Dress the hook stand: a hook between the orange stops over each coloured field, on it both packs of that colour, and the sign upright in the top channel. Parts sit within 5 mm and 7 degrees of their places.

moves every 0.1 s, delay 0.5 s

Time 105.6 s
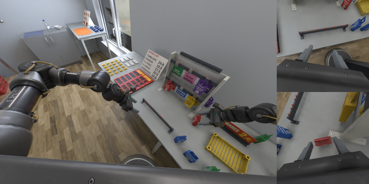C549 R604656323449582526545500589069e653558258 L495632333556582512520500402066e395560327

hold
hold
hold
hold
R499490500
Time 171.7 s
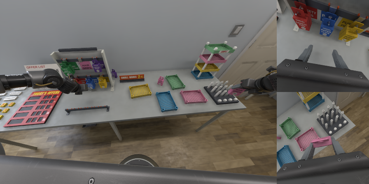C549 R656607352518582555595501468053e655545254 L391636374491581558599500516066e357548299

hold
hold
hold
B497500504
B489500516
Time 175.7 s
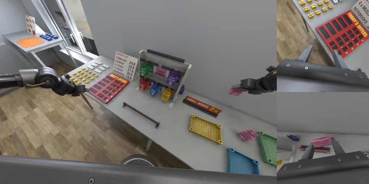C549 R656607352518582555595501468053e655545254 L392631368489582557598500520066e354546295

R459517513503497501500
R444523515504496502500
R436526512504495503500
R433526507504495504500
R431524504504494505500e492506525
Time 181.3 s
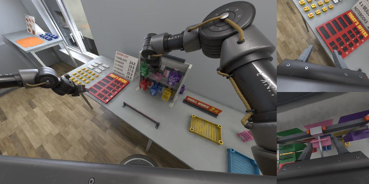C549 R534605389532582548583500444066e554521322 L392631367489582557598500520066e355545294

R521518472497483507500
R534522467497479509500
R544522464498479508478
R549518464499482503500
R554517467501483499500
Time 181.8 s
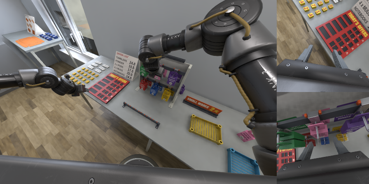C549 R530605380529583548585501447066e556518322 L392632367489582557598500520066e355545295

R555517475501484497500e579526473
R559520484502484498500
R561522493503484499500e587548452
R563524503503485500500
R561523514502487499500
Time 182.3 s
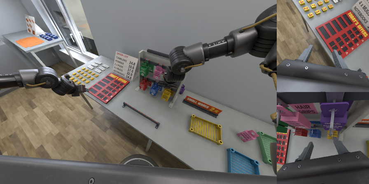C549 R545614364505586551597509476066e589518317 L391631367489582556598500520066e354546294

R555521527501488498500
R545519539500488498500
R536518550500489498500
R528517558501490498500
R520517561502491498500e474513531
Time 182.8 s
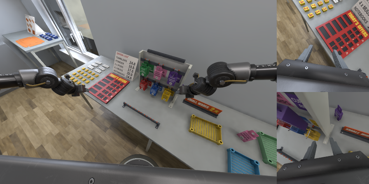C549 R574624357493584554600506503044e629536298 L392632367489582557598500520066e354546294

R512516559504491498500e470515533
R505515549504493498500
R501516532503495499500
R498512517
R499509506501499500500
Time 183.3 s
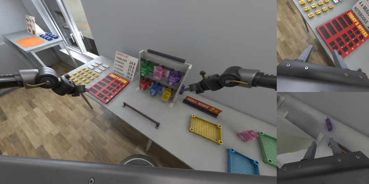C549 R596634377486584552598504521044e635546294 L392632367489582557598500520066e355546295

R499504502
R499502500
hold
hold
hold
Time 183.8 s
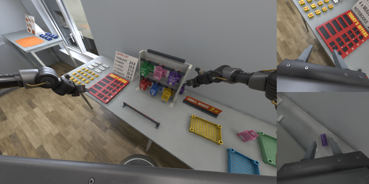C549 R600642397481582554595501532044e624554305 L392632367489582556598500520066e355546294

hold
R500509501
R499519504500500499500
R498531506500501499500
R498535508
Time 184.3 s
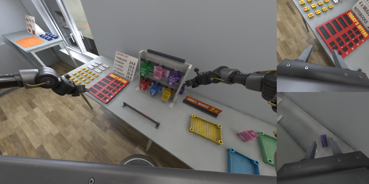C549 R599643398481582554595500532044e623555306 L392632367489582557598500520066e355546294

R499532506
R499522505
R499512503
R499506501501500500476
hold
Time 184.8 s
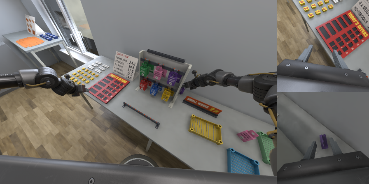C549 R599651399482582554595500531044e620560308 L392632367489582557598500520066e355546295

R500501500
hold
hold
hold
R500489500
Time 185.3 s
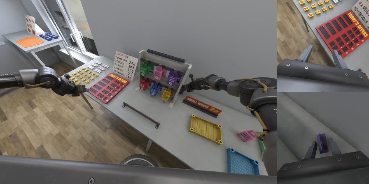C549 R598660401482582555595500531033e615568310 L392632367489582557598500520066e355546295

R500476499
R501462497500501500500
R502456491500502501500
R502457477500506502500e529465481
R501465462500509502500e535468472
R494473448498511500500e532473470
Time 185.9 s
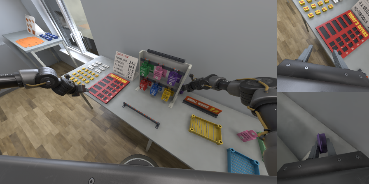C549 R598658401482581555595499531023e615568310 L392632367489582556598500520066e354546294

R485480441497512499500e524477475
R475493437496513498500
R469508438496513497500
R464518443497511498500
R460523446497511498500
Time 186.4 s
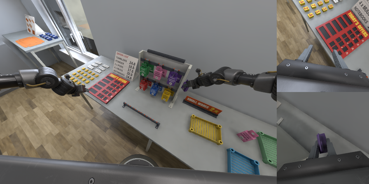C549 R599639391486581557597501522023e627553302 L392632367489582556598500520066e355546294

R456519448499509499500e470507530
R454512450501507499500e458504537
R458510456503504501500
R467514465504502502500
R481526478e487535510
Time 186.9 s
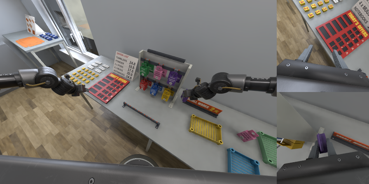C549 R586639361501584554600498502023e633547296 L392631367489582557598500520066e355545294

R492536489e501546495
R500536497501500500500e510540488
R501528499
R500517500
R499509499
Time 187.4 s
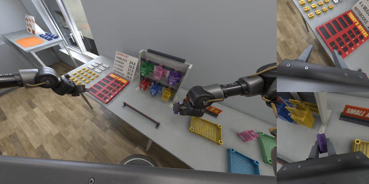C549 R567646340504582557600499493023e618552310 L392632367489582557598500520066e355545295

R500503500
hold
hold
R500503500499500500518
hold
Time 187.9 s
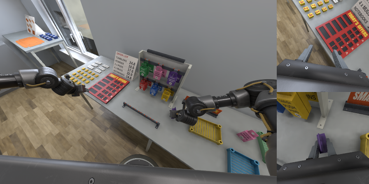C549 R565660339505581558600499493024e618568308 L392632367489582557598500520066e354546295

hold
R500500500
R500497499
R500489499
R500479500
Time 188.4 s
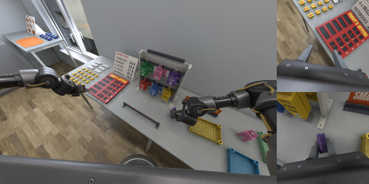C549 R565661339504581558600499493031e619569307 L392632367489582557598500520066e355546295

R500466501
R500458501500499500500e493463510
R500464501500495500500
R500478500500490500500
R501490500500485500500
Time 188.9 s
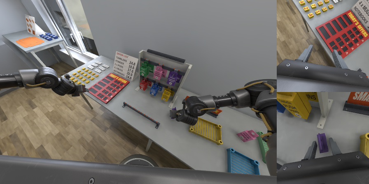C549 R565659339504582558600499493041e618568308 L392632367489582557598500520066e354546295

R502495501500482500500
R502496501500479501500
R501496501500476501500
R500496501500473501500
R500496500500470501500
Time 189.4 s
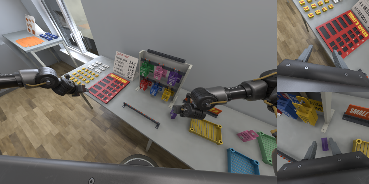C549 R566644339499582558600500502041e621556308 L392632367489582556598500520066e355546295

R501496499500468501500
R502495499501467501500e514494479
R502495499501467501500e508491488
R503496498500466500527
R503496498500466500500
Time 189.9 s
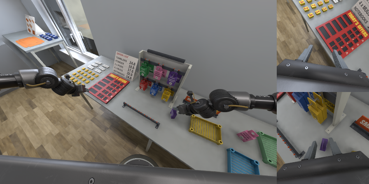C549 R566642339477582552592500540041e638560289 L392632367489582557598500520066e355546295

R503497497500466500500
R503499497500468500500
R504502497499470500500
R503506498499477500500
R502509498500485500500
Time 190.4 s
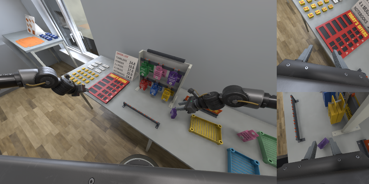C549 R567640338452582532556500583043e644556281 L392631367489582557598500520066e354545294

R501509498500493500500
R500507499
hold
hold
R500500500
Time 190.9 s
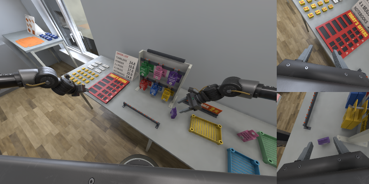C549 R568640337442582506511501599068e641554286 L392631367489582557598500520066e354545294

hold
hold
R499508500
R497518500501499499500
R494530500e491514511
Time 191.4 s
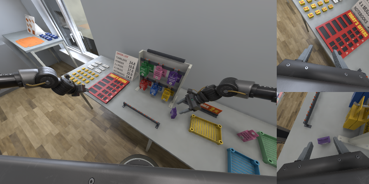C549 R568643337442582504507501600068e639555288 L392631367489582557598500520066e354545294

R492535501e489517512
R493531500
R495522500
R498513500
R499506500501501500482
R500502500
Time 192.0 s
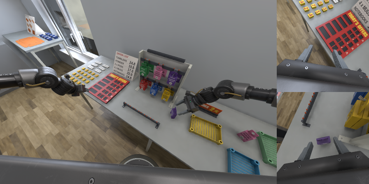C549 R567649337443582504506500600068e638558290 L392631367489582557598500520066e354545295

R500501500500500500500
hold
hold
hold
R500490499
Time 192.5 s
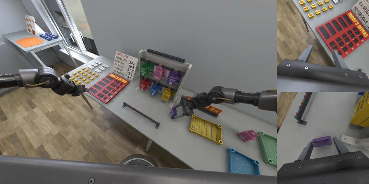C549 R565659337443582504507500600068e635564293 L392631367489582557598500520066e354545294

R501478500
R500461501500502500500
R498451502500506500500
R493451505500515500500
R489460508500523500500
R487470511500530500500e506489492
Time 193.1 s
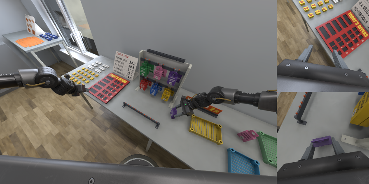C549 R565658337443582504507500600053e635564293 L392631367489582557598500520066e354545294

R486475513500533500500
R486478512500534501500
R486478512500534501500
R487478511500534500500
R488478511500534500500e475480531
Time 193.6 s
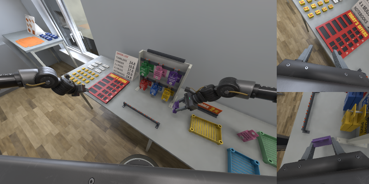C549 R563638339445582515525499597053e640554287 L392631367489582557598500520066e354545295

R488477511500534500500e464472539
R488478510500535500500e453464543
R488478509500534500500e441459545
R488479509500534500500e429455543
R489478509500535500500e418448537
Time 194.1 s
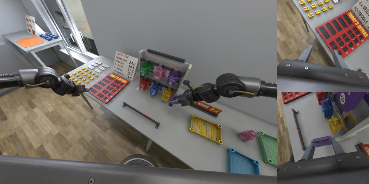C549 R557627345461582542573500568053e637550291 L392631367489582557598500520066e354546295

R489478508500536500500e410439526
R490477507500536499500e410441514
R491478507499535499500e418448502
R495479511499532499500e439465497
R500481516500528500500e459479496
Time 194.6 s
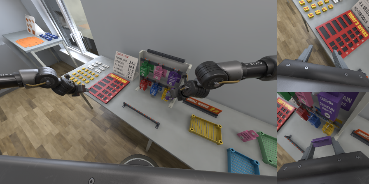C549 R551616350490582557598500518053e614533310 L392632367489582557598500520066e354546294

R506488518500520500500e482494499
R510494517500511500500
R508498512
R505499507
hold
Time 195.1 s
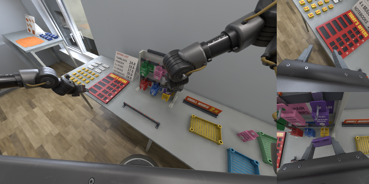C549 R546605354523582553592500461053e576508317 L392632367489582557598500520066e355546295

hold
R500500500
hold
hold
R502500505
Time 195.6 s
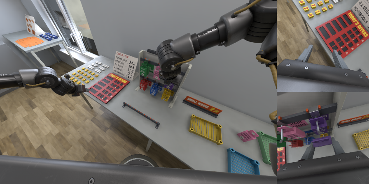C549 R549602361532582548583500444053e571507316 L392631367489582556598500520066e354546294

R504501509500501500500
R507502512
R507504512
R507504511
R507505509
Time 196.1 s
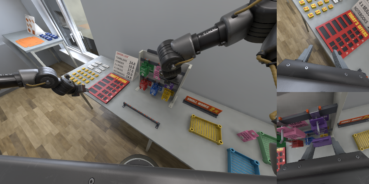C549 R549602361532582548583500444053e572507316 L392631367489582557598500520066e354546294

R505504506
R503503504
hold
hold
R500500500
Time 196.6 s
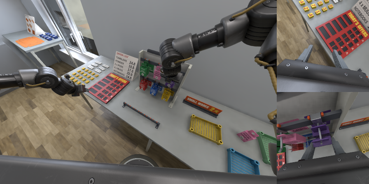C549 R552603367533582547583500444053e574509317 L392632367489582556598500520066e354546294

hold
hold
R500500499500500500513
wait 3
R497499496
R492498488
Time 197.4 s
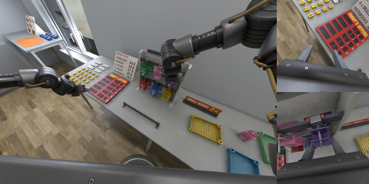C549 R553605369533582547583500444053e575511318 L392631367489582557598500520066e355546294

R488498480500500501500
R487500474499500502500
R494507472496501505500
R506517472492502510500e528503497
R522527474490503515500
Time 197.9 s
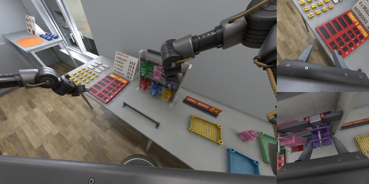C549 R553604368533582547583500444066e574511318 L392631367489582557598500520066e354546294

R536533474489505518500
R547535474490507517503
R552534473492509513500
R555530474495510508500e569536473
R558527476497511503500
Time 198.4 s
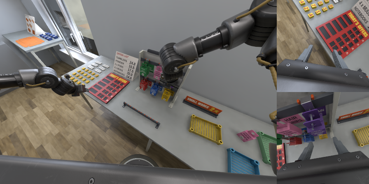C549 R550607356527586543582503443066e577510317 L392632367489582557598500520066e355546295

R561525480499512500500e554535468
R564526483501512500500e550534463
R565526484502511501500
R564525483503510501500e547531449
R563522481504510500500e543530444
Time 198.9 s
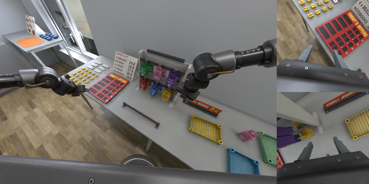C549 R571623343509596528572513432069e613524308 L391631367489582557598500520066e354546294

R562519478505509499500
R563515475505508498500
R563511472504508496500
R564506470503509493500
R563501468501510490500
